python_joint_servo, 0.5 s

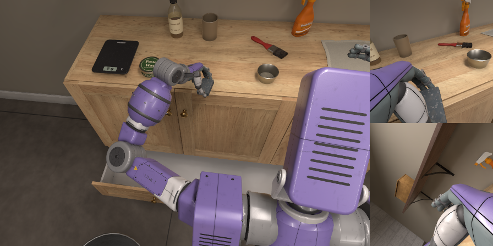R joints 82 43 5 113 -71 60 -111, 483 -157 1052, -19 98 9, 98 18 12, 96, tips 15 -12 123, 21 106 124, 4 106 125, -13 107 122. L joints 100 66 -35 104 -94 76 -144, 566 265 834, 0 -43 -90, -100 6 -3, 66, tips 15 -9 124, 23 -88 125, 6 -91 125, -10 -43 55. Torso joints 240. Camera -69 199 1547, 54 14 -83, 15 -99 -6
right.servo_j([1.431, 0.751, 0.084, 1.978, -1.235, 1.051, -1.941])
right.gripper.move(0.096)
right.move_thumb(0.015, -0.012, 0.123)
right.move_index(0.021, 0.106, 0.124)
right.move_middle(0.004, 0.106, 0.125)
right.move_ring(-0.013, 0.107, 0.122)
left.servo_j([1.738, 1.152, -0.602, 1.809, -1.633, 1.326, -2.520])
left.gripper.move(0.066)
left.move_thumb(0.015, -0.009, 0.124)
left.move_index(0.023, -0.088, 0.125)
left.move_middle(0.006, -0.091, 0.125)
left.move_ring(-0.010, -0.043, 0.055)
torso.move(0.240)

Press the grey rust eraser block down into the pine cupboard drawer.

right.servo_j([1.431, 0.752, 0.083, 1.978, -1.236, 1.051, -1.940])
left.servo_j([1.408, 1.379, -0.551, 2.163, -1.513, 0.993, -2.457])
left.gripper.move(0.051)
left.move_thumb(0.016, -0.031, 0.122)
left.move_index(0.023, -0.077, 0.125)
left.move_middle(0.006, -0.081, 0.124)
left.move_ring(-0.010, -0.042, 0.056)
